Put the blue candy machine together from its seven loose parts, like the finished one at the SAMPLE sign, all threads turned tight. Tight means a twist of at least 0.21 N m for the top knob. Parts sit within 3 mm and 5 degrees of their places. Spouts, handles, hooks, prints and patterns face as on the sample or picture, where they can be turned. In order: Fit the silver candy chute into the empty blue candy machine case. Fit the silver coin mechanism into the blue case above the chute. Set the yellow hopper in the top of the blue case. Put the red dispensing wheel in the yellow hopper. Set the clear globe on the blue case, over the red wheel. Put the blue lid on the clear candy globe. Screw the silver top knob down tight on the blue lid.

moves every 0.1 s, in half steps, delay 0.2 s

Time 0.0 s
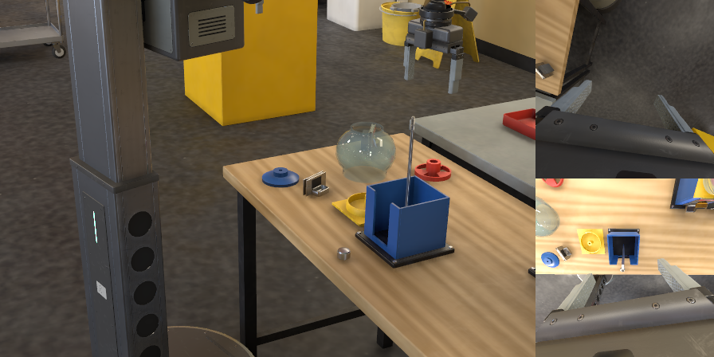C525 R586637663500600500562500421110e563540613 L485641862500600500438500578110e428552850

hold
B500500498
B500500492
B500500482
B500500473
R500500496 L502498496 B500500464
L504498496 B500500456
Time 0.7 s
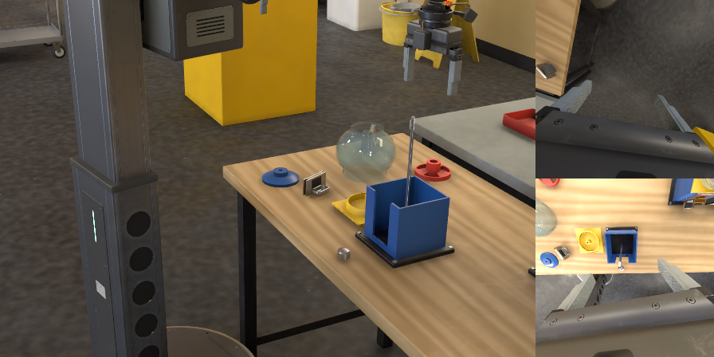C525 R584637657500600500558500419110e560540608 L492641860500600500441500581110e435552850

R500500496 B500500448
B500500443
R500500498 B500500436
R498500498 L500500500 B500500430
B500500426
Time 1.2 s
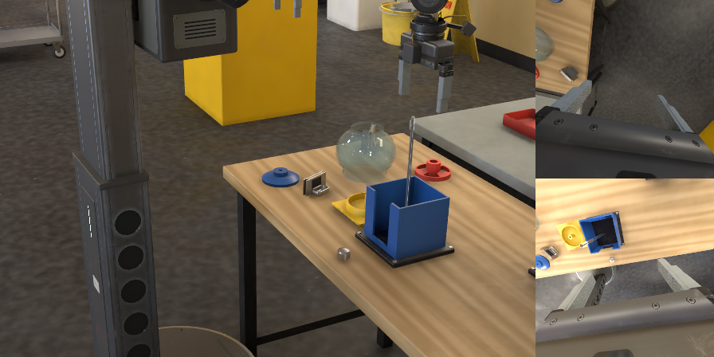C525 R573637629500600500542500409110e540540585 L522641846500600500458500591110e464552847

B500500422
L500500498 B500500416
B500500416
B500500413
B500500414
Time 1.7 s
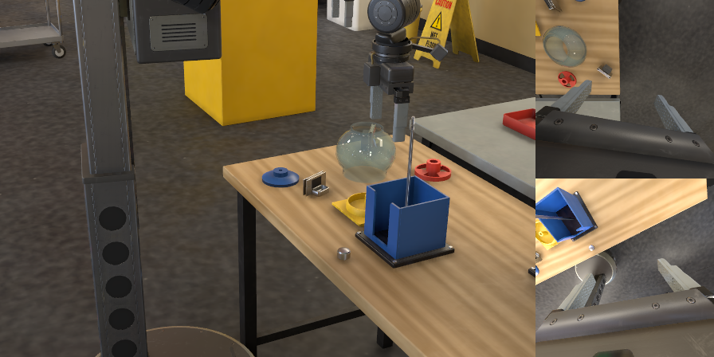C525 R548637592500600500514500401110e503540560 L560641815500600500485500599110e505552833

B500500414
B500500416
B500500417
B500500421
B500500425
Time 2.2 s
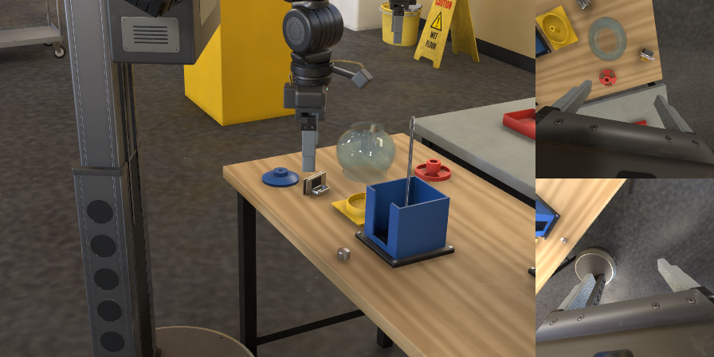C525 R510637563500600500484500401110e457540546 L590641771500600500516500599110e543552805

B500500431
B500500435
B500500441
B500500449
L501500503 B500500457
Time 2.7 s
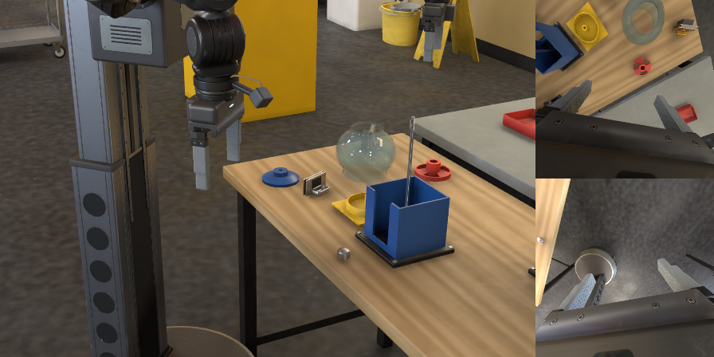C525 R474637549500600500460500408110e419540545 L602641731500600500540500592110e565552775

R502498501 B500500465
R503498502 L500500504 B500500473
L500500504 B500500483
R504500502 L500500504 B500500491
hold
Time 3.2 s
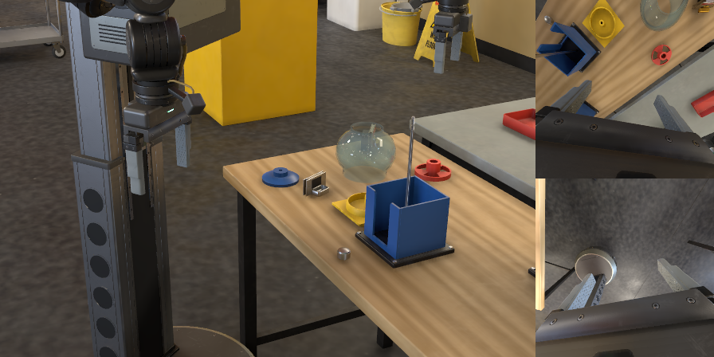C525 R456637545500600500450500414110e401540548 L605641711500600500550500586110e573552760

L501500503
hold
hold
hold
E503500
E520499
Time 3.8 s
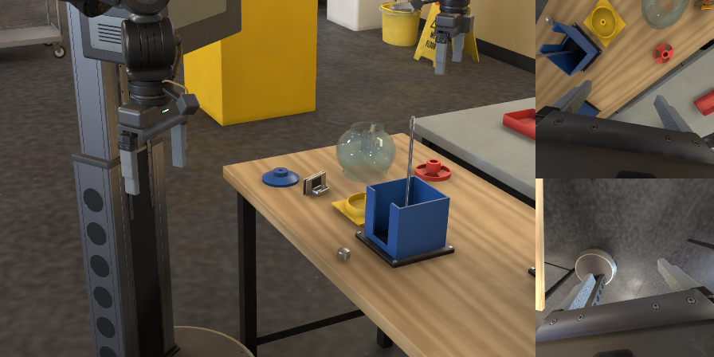C525 R456637545500600500449500414110e401540548 L605641711500600500551500586110e574552760

E548498
E583497
E615496
E638496
E650495
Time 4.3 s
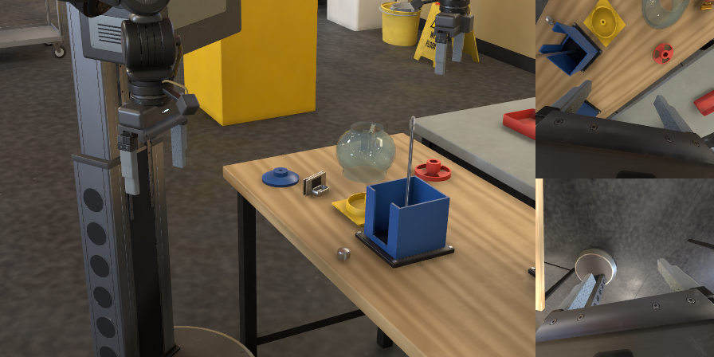C525 R456637545500600500449500414110e401540548 L605641711500600500551500586110e573552760

E650495
E639496
E615497
E582498
hold
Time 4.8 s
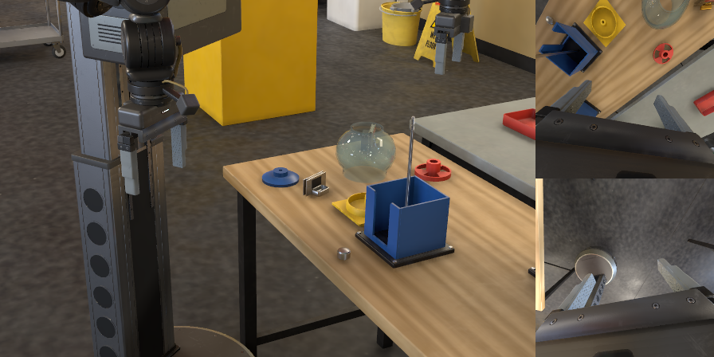C525 R456637545500600500449500414110e401540548 L605641711500600500551500586110e573552760

hold
hold
hold
hold
hold
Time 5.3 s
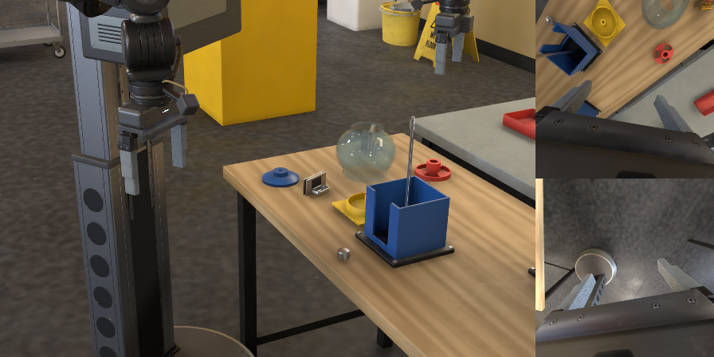C525 R456637545500600500449500414110e401540548 L605641711500600500551500586110e574552760

hold
L486514505500502500460
L467534507502506502500
L443562515504510504500
L424582518504512506500
L412596523504514506500
L408596523504516506500e505546514
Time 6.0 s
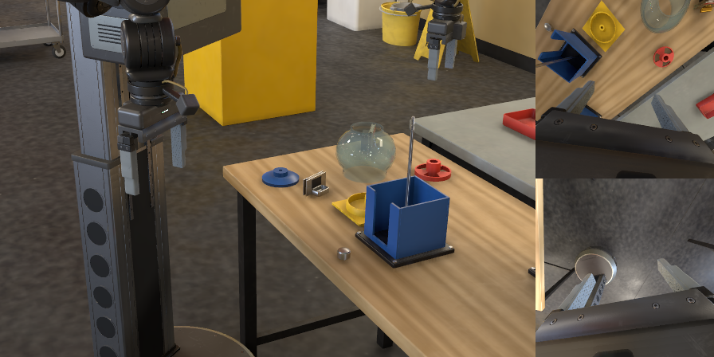C525 R456637545500600500449500414110e401540548 L598649713498600502554499584086e574557763

L408596523504516506500e506550506
L406596523506516506500e507570509
L408598523506516506500
L408598523506516506500
L408600523504516506500
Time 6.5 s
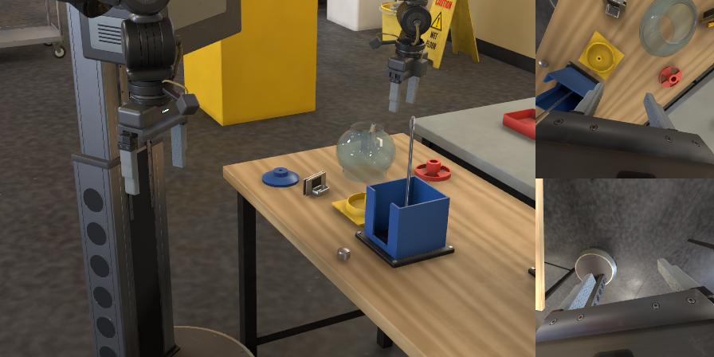C525 R456637545500600500449500414110e401539548 L576672718494600506565499576070e576572765

L408598523504514506500e496590494
L408598523506514506500
L410596523506514504500
L410594523506514504500
L410594523506508504500
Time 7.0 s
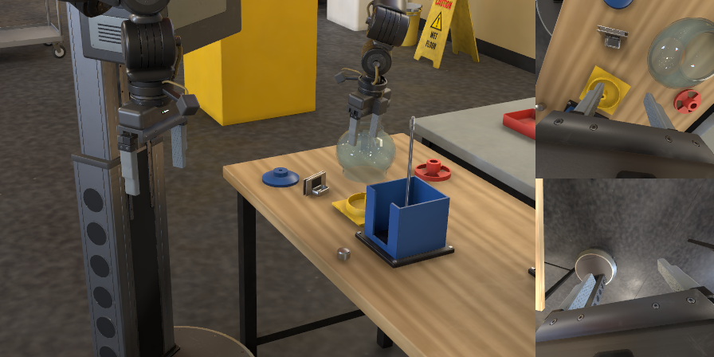C525 R456637545500600500449500414110e401540548 L552698724490599512574500567070e575592762

L420586522504490506500
L434568519504476504500e473576514
L461542513502478502500
hold
hold
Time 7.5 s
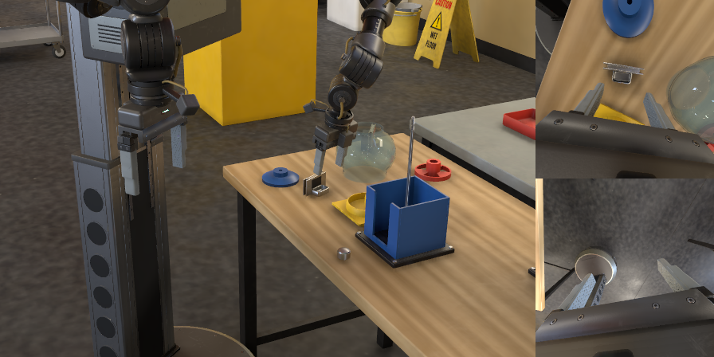C525 R456637545500600500449500414110e401540548 L536715728485598515570500571070e570611761

hold
hold
hold
L500504502
L500510502
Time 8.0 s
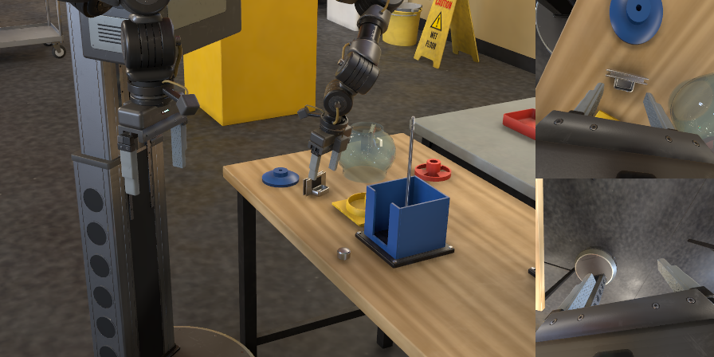C525 R456637545500600500449500414110e401540548 L535716729485598514569500573070e570611761

L498522504
L496532502
L494542504
L496546504
L496542504
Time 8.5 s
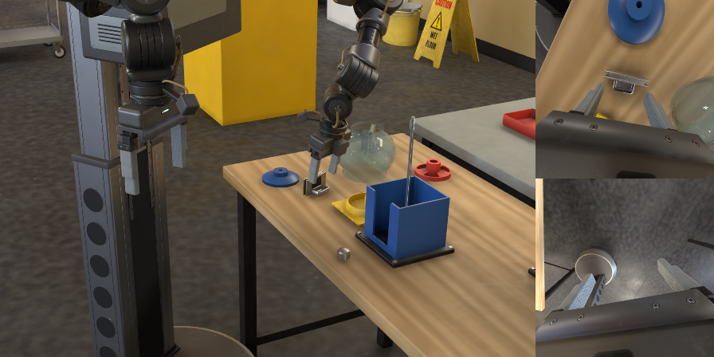C525 R456637545500600500449500414110e401540548 L535721729485598514569500573070e569615761

L498534502
L498524502
L500516502
hold
hold
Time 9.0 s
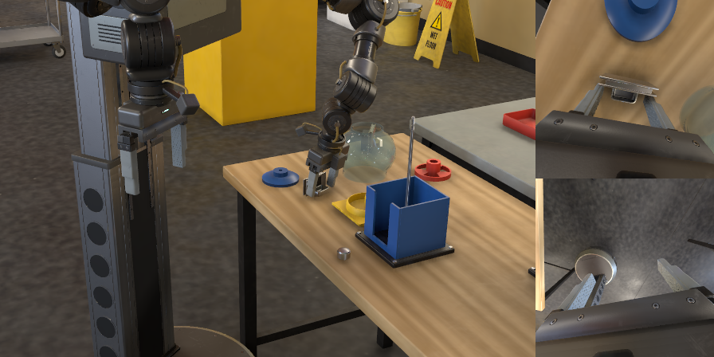C525 R456637545500600500449500414110e401540548 L534729730485598514569500573070e566620760

hold
L500500500500500500460
L500500500500500500460
L500500500500500500460
L500500500500500500460
L500500500500500500460
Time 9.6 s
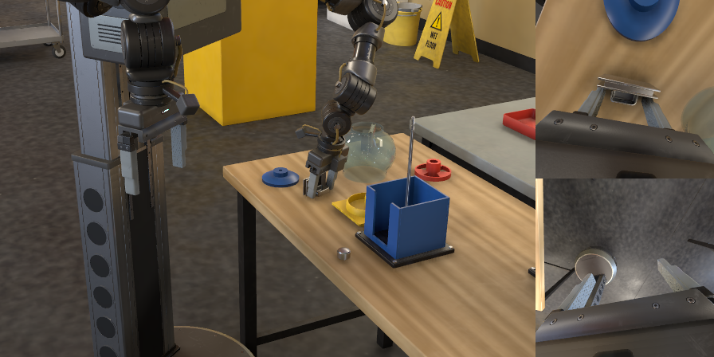C525 R456637545500600500449500414110e401540548 L534730730485598514569500573049e566620760

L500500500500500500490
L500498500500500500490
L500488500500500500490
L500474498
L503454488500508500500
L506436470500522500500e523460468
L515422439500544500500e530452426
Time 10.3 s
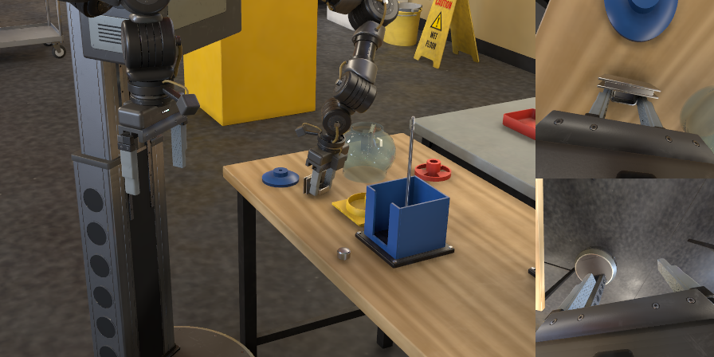C525 R456637545500600500449500414110e401540548 L534726729485598514570500572044e567618760

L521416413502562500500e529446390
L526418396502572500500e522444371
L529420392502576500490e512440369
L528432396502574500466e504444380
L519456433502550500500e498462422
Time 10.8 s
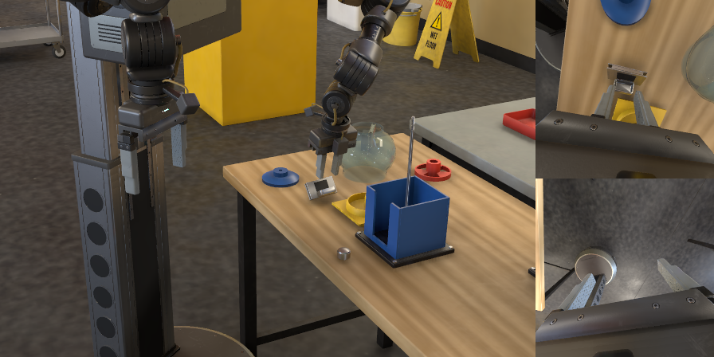C525 R456637545500600500449500414110e401540548 L538709712493598519593500537034e573605737

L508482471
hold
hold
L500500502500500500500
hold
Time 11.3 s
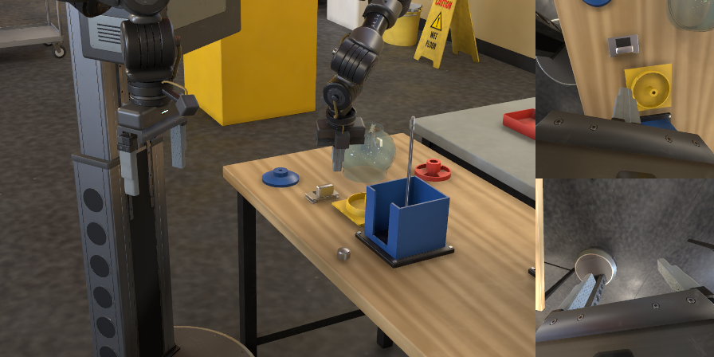C525 R456637545500600500449500414110e401540548 L541701701498598521600500509000e573600727

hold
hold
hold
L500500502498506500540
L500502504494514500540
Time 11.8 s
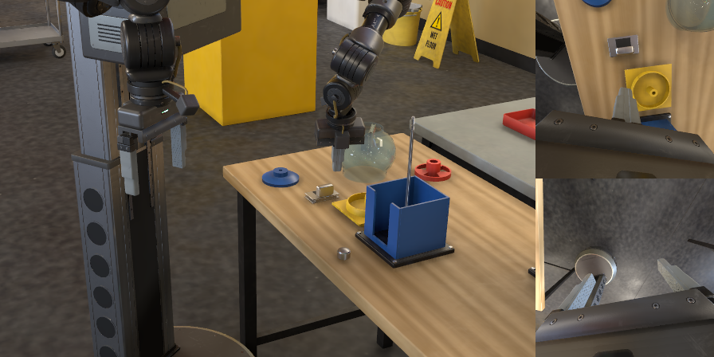C525 R456637545500600500449500414110e401540548 L541701701498598521600500509000e573600727

L497504510488526501540
L497506514484540501540
L495506518480552498540
L494508520478562494537
L492508523477566492500
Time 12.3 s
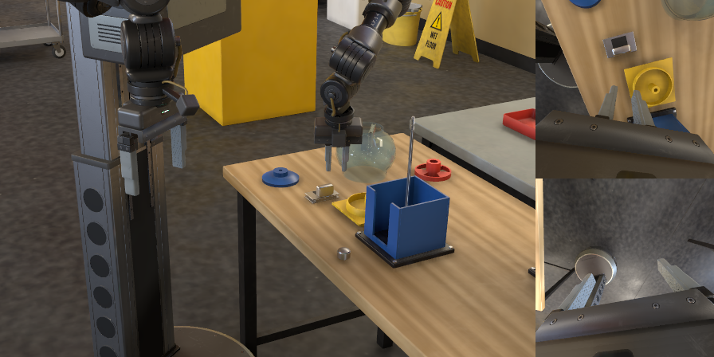C525 R456637545500600500449500414110e401540548 L541702703501599514599500489041e574601733

L494510524479568490500e502512574
L494510522479566486500e498514580
L494510520479568484500e490520596
L492510521481566482500e476540624
L492510521483564481500e465544640
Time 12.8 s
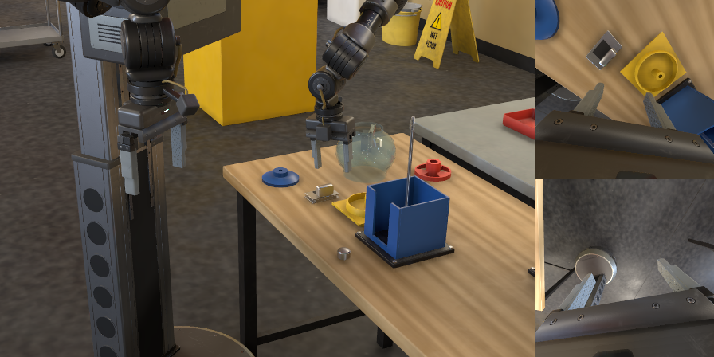C525 R456637545500600500449500414110e401540548 L540704708511599492579486440070e573604751

L492508521484560479500e455536639
L494508520486556477500
L495508516486552475500
L495508514488552473500
L495506518488550473500
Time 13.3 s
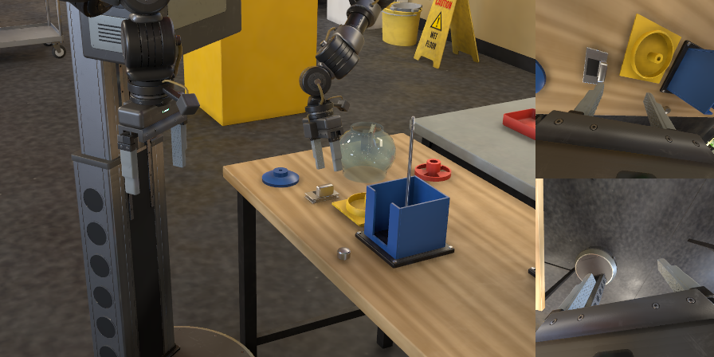C525 R456637545500600500449500414110e401540548 L538707713518594473538468413070e564612781

L495508518488554469500
L496510520487558463500
L496510520487558457500
L496510522488558455500
L494510522490556453500
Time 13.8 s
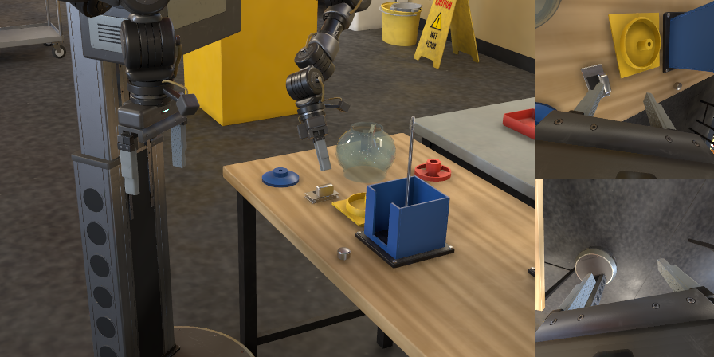C525 R456637545500600500449500414110e401540548 L536709717525586456489457410070e550618799

L492512521492554451500e469520518
L490512521492552447500
L492512521492550445500
L492512521494546445500
L492512521496542448500
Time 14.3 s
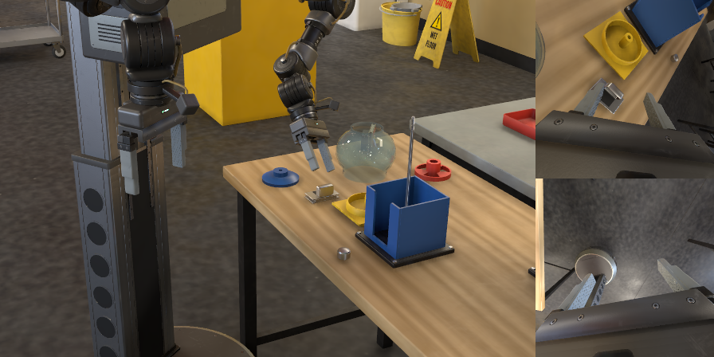C525 R456637545500600500449500414110e401539548 L535711722532571437437467430070e542623804

L493510517498534454500
L495508516497526462500
L495506510498518472500
L498504506499510482500
L500502502
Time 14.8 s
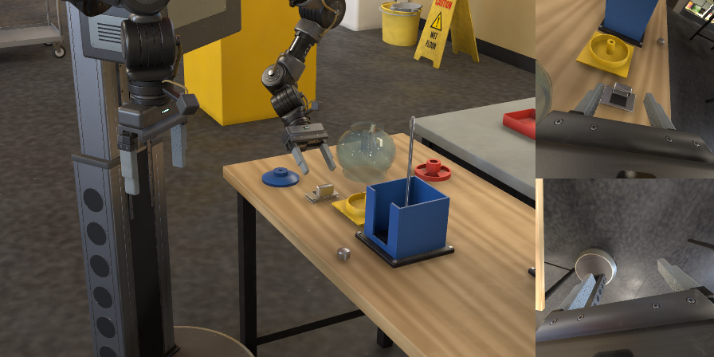C525 R456637545500600500449500414110e401540548 L533714727536556425412495454070e537628805

L500502502500502496500
L500500500
hold
hold
L502504498
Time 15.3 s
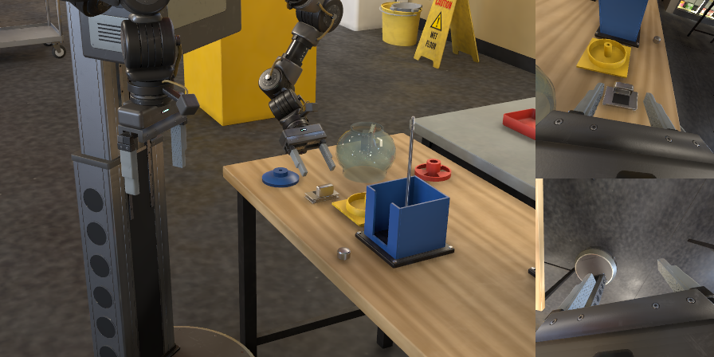C525 R456637545500600500449500414110e401540548 L533714727537553424410500457070e536629805

L502510494
L507518487500500502500
L508526481
L512534475e506524470
L512538475e507526466
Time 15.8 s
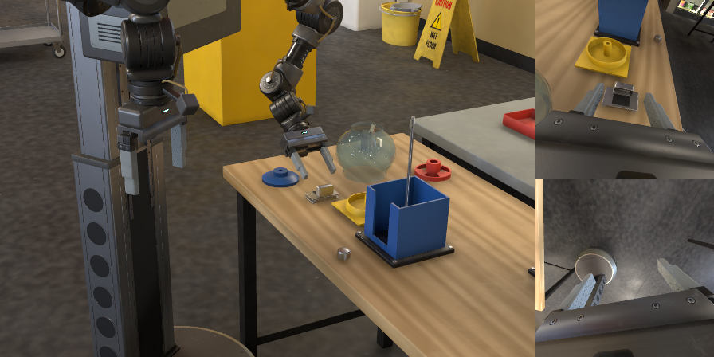C525 R456637545500600500449500414110e401540548 L534718725536554424410500457070e536631802

L512534477502502500500
L510528481
L507520487
L503512490
L502506498
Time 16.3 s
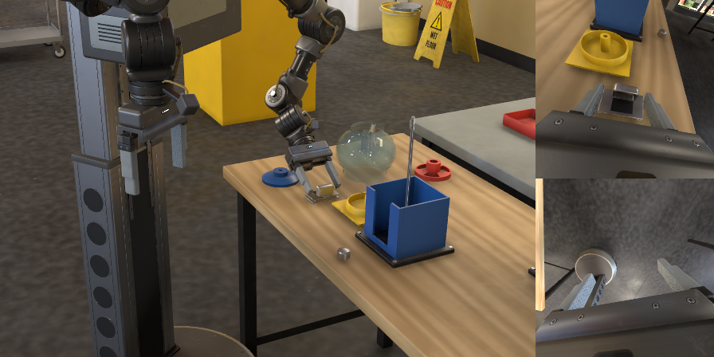C525 R456637545500600500449500414110e401540548 L536725720535554424409500458070e537636796

hold
L500500500
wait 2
L500500500500500500460
L500500500500500500460
L500500500500500500460
L500500500500500500460
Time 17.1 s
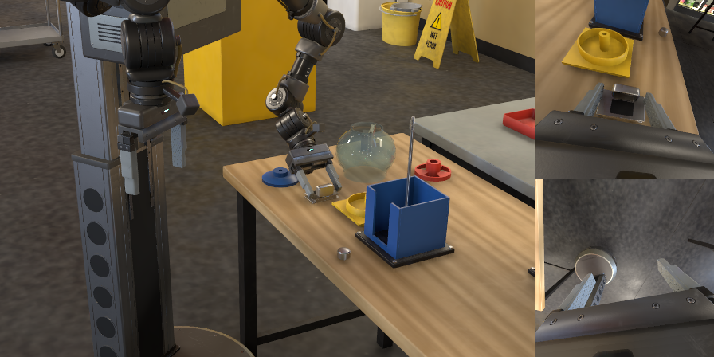C525 R456637545500600500449500414110e401540548 L537725720536554424409500458070e537637796

L500500500500500500460
L500500500500500500490
L500494500500500500490
L500482500500500500490
L500464496502502502500
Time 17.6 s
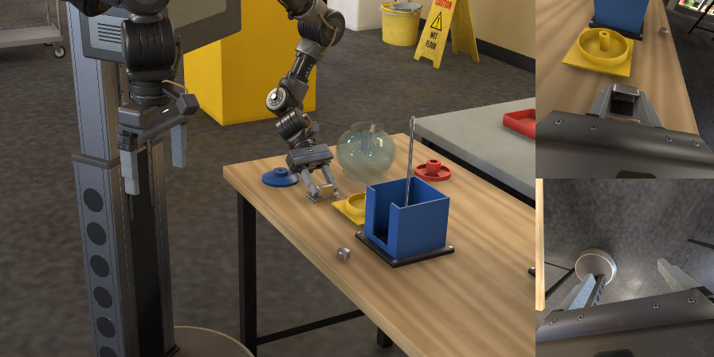C525 R456637545500600500449500414110e401540548 L537725720535554424409500458044e537637796

L501450490508506505500
L502444476519514510500e540434525
L503446460531522513500e555422514
L504448450539530515500e567418495
L504450446543534513500
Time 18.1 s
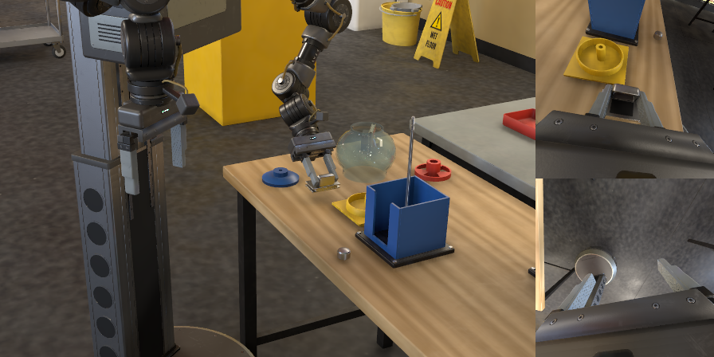C525 R456637545500600500449500414110e401540548 L537714714525567430406499467044e544625800

L504450448547534512500
L506450450547534510500
L508448450550534506500
L512448453550534502500
L514448453550532500500
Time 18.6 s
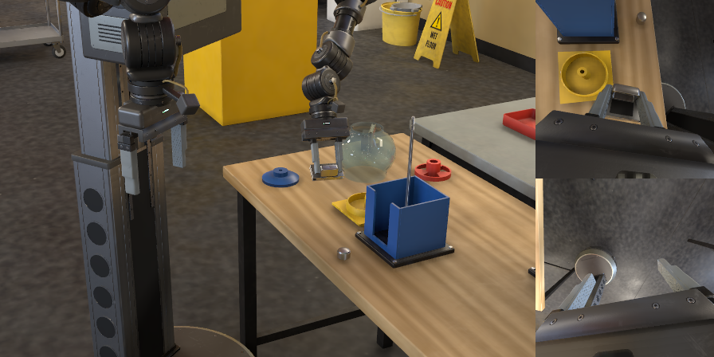C525 R456637545500600500449500414110e401540548 L537703704503588452400499491044e563608785

L516448453550532498500e565408286
L518450453551532494500
L520454451549534490500
L520460449545536490500
L523466444539538487500
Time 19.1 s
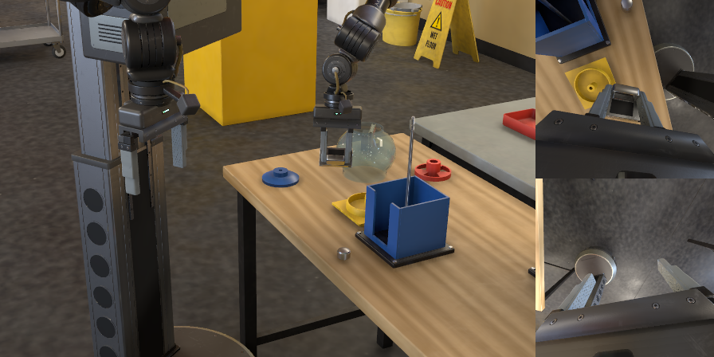C525 R456637545500600500449500414110e401540548 L541691691498600493402500521044e577589739

L525474440535540487500
L527484438533542487500
L529494434529544484500
L532500430525548484500
L532506428521548484500
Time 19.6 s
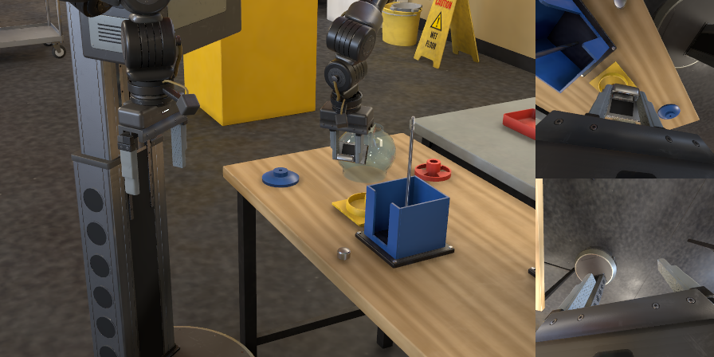C525 R456637545500600500449500414110e401540548 L547687679510598517413500550044e568580705

L534508426520550481500
L534510426518550481500
L534510424516550479500
L532512430514546479500
L527512440510538481500e448530452
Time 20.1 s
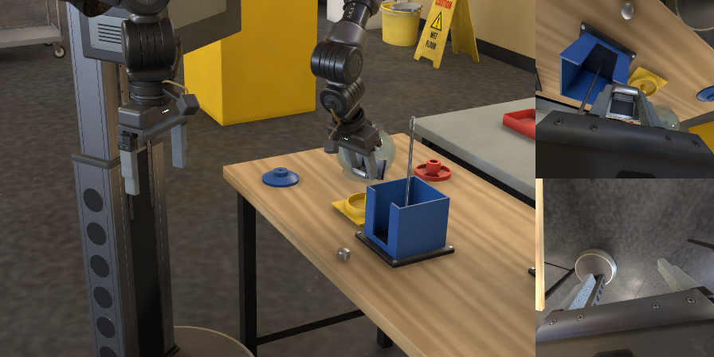C525 R456637545500600500449500414110e401540548 L555689661532591525440499580044e552582682

L519516459505528486500e468536473
L512518479e487536491
L507518493500506498500e498526504
L502514500e503522508
Le504516506
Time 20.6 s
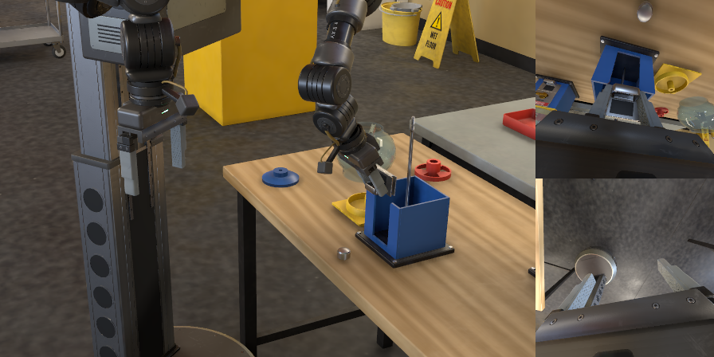C525 R456637545500600500449500414110e401540548 L559692652545587521457500590044e545589675

hold
hold
hold
hold
L500500502500500498500
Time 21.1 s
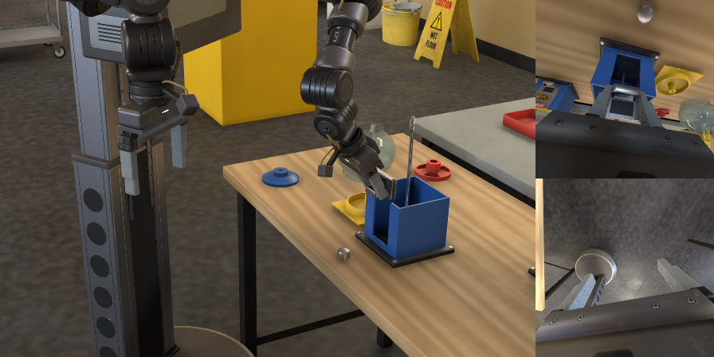C525 R456637545500600500449500414110e401540548 L559693652545587521457500590044e545591676

L502502502502502496500
L502504502504502494500
L502506502507502493500
L500512502
L500518502
L500530502500500498500
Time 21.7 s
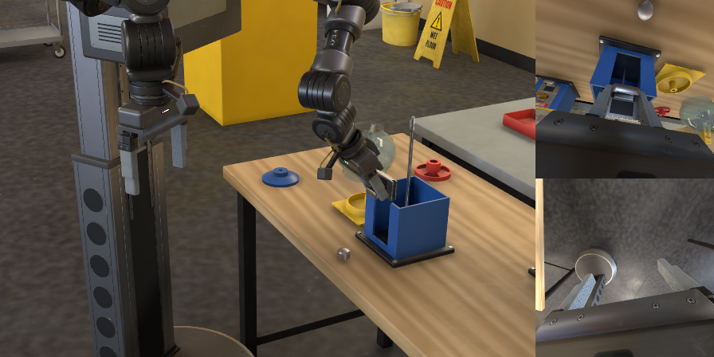C525 R456637545500600500449500414110e401540548 L560695653549584523458499591044e542594674

L500542502e490542503
L500556500e485560507
L500564500e485572515
L500572500e479578516
L500572502e476576518
